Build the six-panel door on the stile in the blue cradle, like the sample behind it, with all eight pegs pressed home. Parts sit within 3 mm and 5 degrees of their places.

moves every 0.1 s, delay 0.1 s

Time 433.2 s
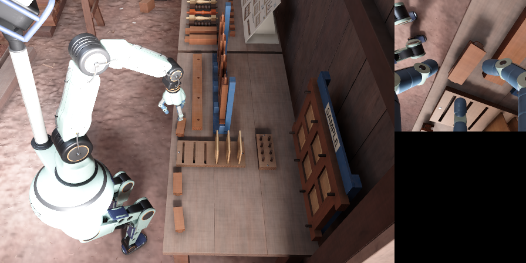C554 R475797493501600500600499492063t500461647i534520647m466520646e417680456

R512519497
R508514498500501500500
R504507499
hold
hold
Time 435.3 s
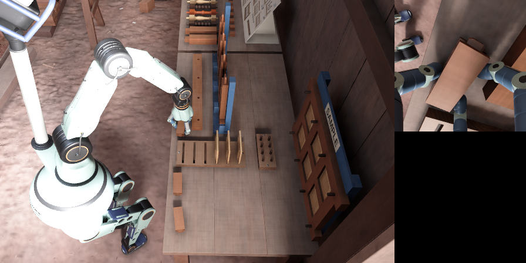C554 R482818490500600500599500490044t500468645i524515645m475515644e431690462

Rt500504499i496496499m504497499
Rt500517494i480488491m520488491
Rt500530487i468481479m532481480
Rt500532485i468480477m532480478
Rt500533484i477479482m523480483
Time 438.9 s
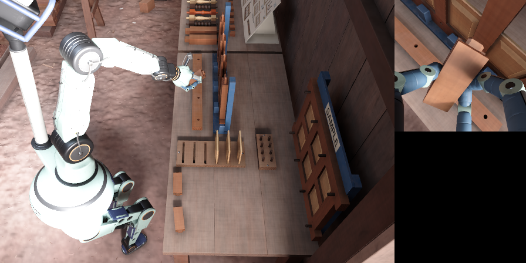C554 R496777525557569545537527411024t500468646i507512642m492512642e411677454

R505487515514512496500
R506488514514512496500t500536481i500473490
R506489513514512496500
R506490512514512496500
R507490512515512496500
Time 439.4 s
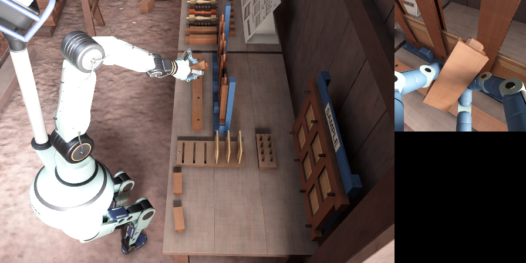C554 R500770533572553546519548415024t500468646i507512642m492512642e411678457

R507490511515512496500
R507490510514512496500
R507489510514512496500
R508489510514512496500
R508489510514511496500
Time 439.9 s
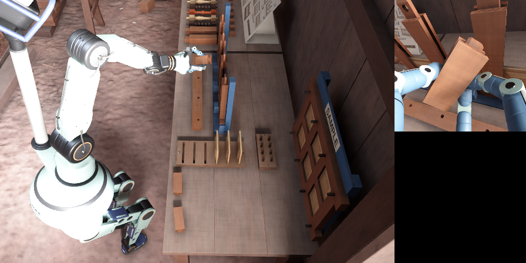C554 R504764539585535540505569428024t500468646i507512642m492512642e414682463

R507489510515511495500
R507489509515511495500
R506489509515511495500
R506489508515511496500
R505489508515510495500
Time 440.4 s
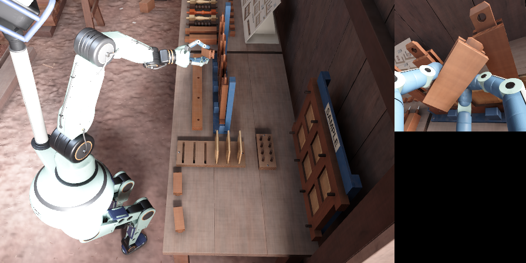C554 R509758543594519528498586450024t500468646i507512642m492512642e416686471

R505489508515510495500t500537480i501473491m501474491
R504490508516510495500
R504491507516510495500
R505491507515510495500
R507492507515509495500
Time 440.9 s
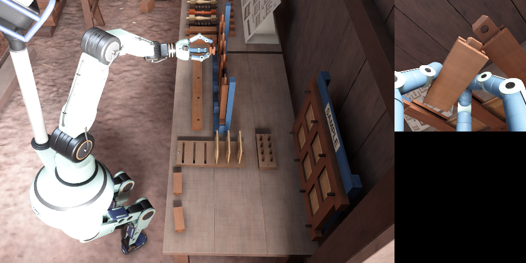C554 R511751547599505512498597477024t500468646i507512642m492512642e418692480

R511494505513508495500
R515495503511506496500
R516497502506503498500
R515499500
R509500500
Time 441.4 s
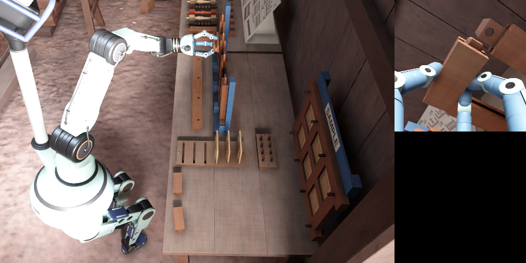C554 R518748550600496499504600499024t500468646i507512642m492512642e422700487

R503500500
hold
hold
R504501501500501501500
R507502501499501502500
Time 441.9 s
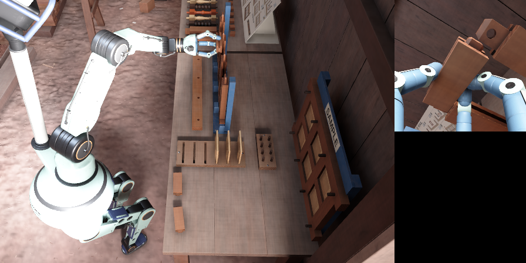C554 R520748549600496499503600499024t500468646i507512642m492512642e423700487

R506502501
R504501501499500501500
R502501500500500501500
hold
R500500500
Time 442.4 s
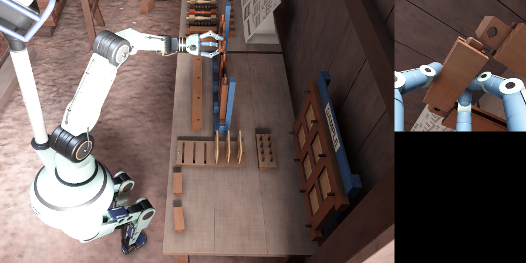C554 R523749550600499498501600498024t500468646i507512642m492512642e424702488

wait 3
R501500500
R502501501
R503502501
R504502500
R505501500
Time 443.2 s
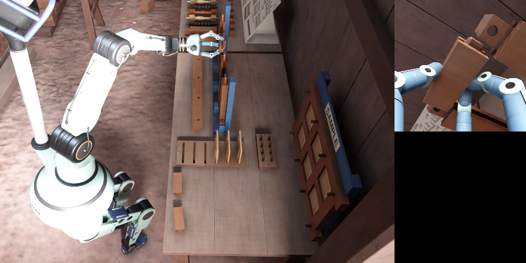C554 R524750550600499499501600498024t500468646i507512642m492512642e424702488

R505501500
R504502500503500500500
R502504500506500500500
R500505500507500500500
R500504499505500500500
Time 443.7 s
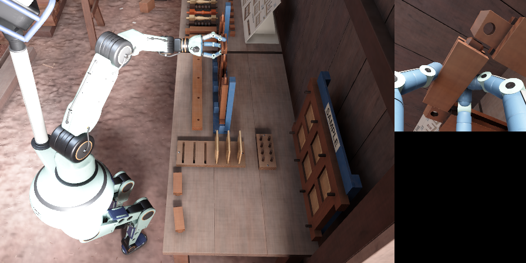C554 R526751550600499498501600502024t500468646i507512642m492512642e426703489

R500502499501500500500
R500502499496500500500
R500504499493500500500
R500506500493500500500
R500506500
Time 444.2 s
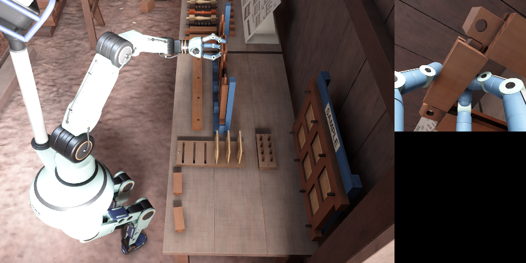C554 R526753550600499499501600501024t500468646i507512642m492512642e426704489

R500506500
R500506500
R500506501
R500505501
hold
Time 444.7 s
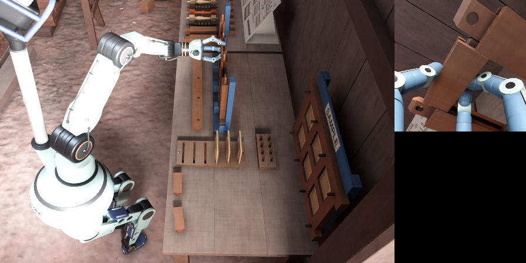C554 R526756550600499499501600498024t500468646i507512642m492512642e427706490

hold
R500506500
R500512500
R500516500
R500518500t500529487i500480494m502481494
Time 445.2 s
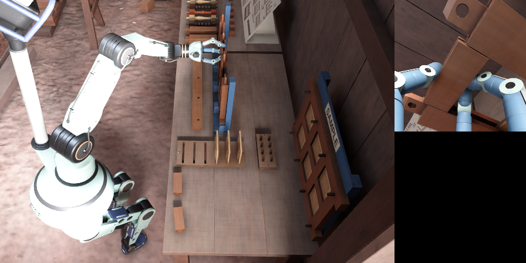C554 R526759550600499499501600498024t500468646i507512642m492512642e427707491

R500519499t500511497i499496499m502495499
R500518499500500501500t500499500i501500500m499500500
R498516500500500503500t500497500i503501500m497501500
R496513500500500505500t500495500i505502500m495502500
R494510500501500507500t500491500i520508503m481507503
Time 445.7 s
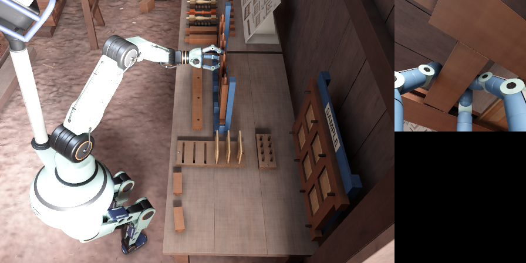C554 R525769550600501499499600498028t500466646i508513642m492513642e429711494

R494509500501500508500t500491501i525507504m477508504
R494509500501500509500t500496500i519504503m482504503
R494509501500500508500t500503500i509500502m491500502
R496508501500500505500t500507500
R499510500
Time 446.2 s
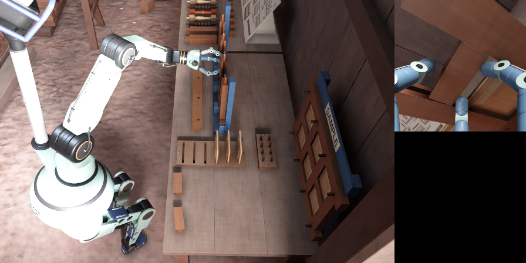C554 R522775550599515499485599499060t500458646i531519646m470519646e427709493

R500510499i500499500
R500510500
R500511500
R500512500
R500511500
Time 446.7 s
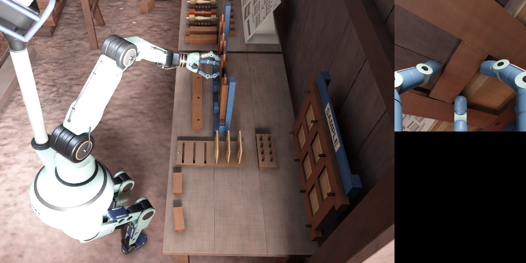C554 R522780550599517499483599499056t500464647i531519646m469518647e428711494

R500509500
R500505500
hold
hold
Rt500500499i502501500m498501500
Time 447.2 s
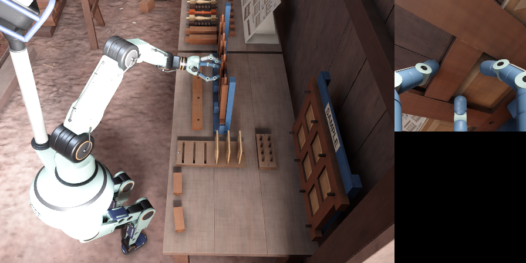C554 R522784550599516499484599499057t500462647i531518646m469518647e429714496

hold
hold
R496500500t500501500
R489499500
R483498500
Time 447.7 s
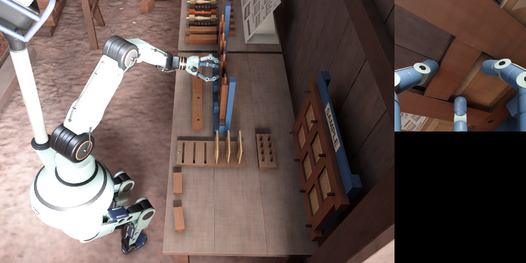C554 R521784550599517499483599499060t500461646i533519646m467519647e428713496

R480497500
R483497500
R488497501
R494499500
hold
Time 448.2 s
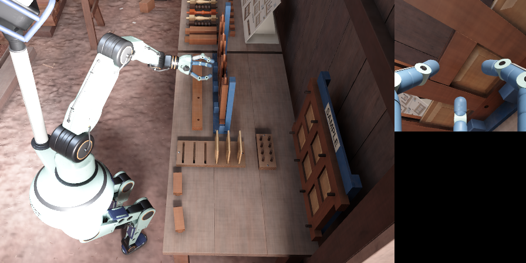C554 R512783550599517499483599499060t500462646i533519646m467519647e424710495

hold
R498502488501499503500t500498500i501500500m499501500
R496505475501498507500
R495507461502497511500
R494509452502497513500m499500500
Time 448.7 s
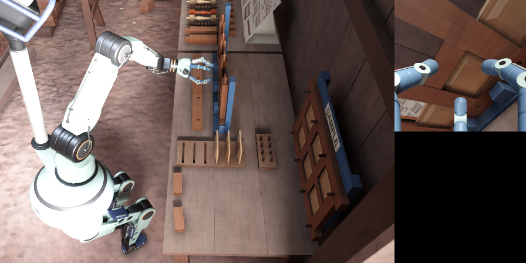C554 R511784543597523501477597500062t500461646i533519646m467520647e424706492

R493510449502497514500
R493510448502496515500
R493510448502496515500
R491510448502497515500
R489510449501498514500
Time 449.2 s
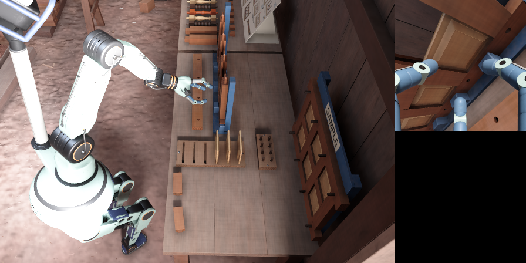C554 R507790515587548509452588501062t500460646i534519646m466520647e422690473

R488509450501499514500
R487507451501499515500
R486506450501500515500
R485506449500500515500
R485506451499500515500
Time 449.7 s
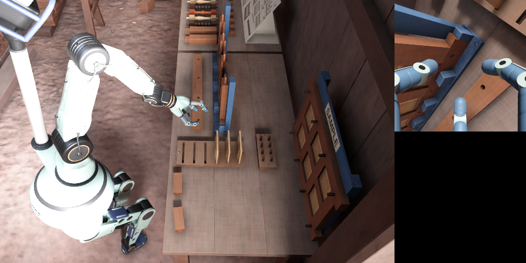C554 R499795487571569513430572502062t500460646i534519646m466520647e415679455

R485505450498501515500
R486504450498501516500
R486504449497500517500
R487504448496499517500
R488504447495499517500
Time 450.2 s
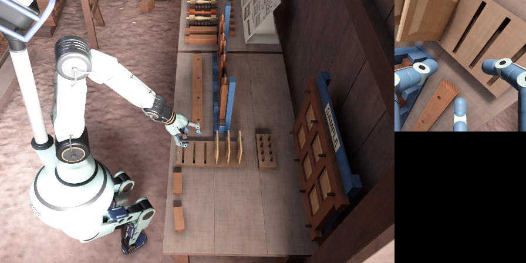C554 R490797461548587510412548499062t500460646i534519646m466520647e407675445

R488502446495499518500
R488500447495499518500
R487499449495499517500
R486499450495499517500
R485501452496499516500
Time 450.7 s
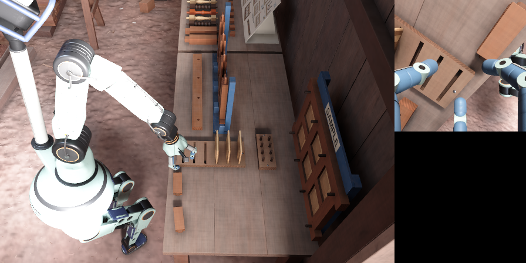C554 R482798432518598503402518495062t500460646i534519646m466520647e409675442

R488509462497499513500
R493517475498500509500
R497520488499500505500
R500517496
R500510500
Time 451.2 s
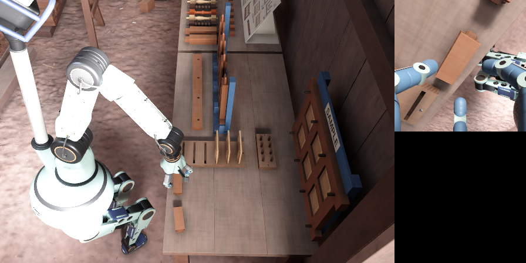C554 R476804417500600501400500494062t500460646i534519646m466520647e419678437

hold
hold
hold
hold
R500508500499501499500
R499517501499501498500
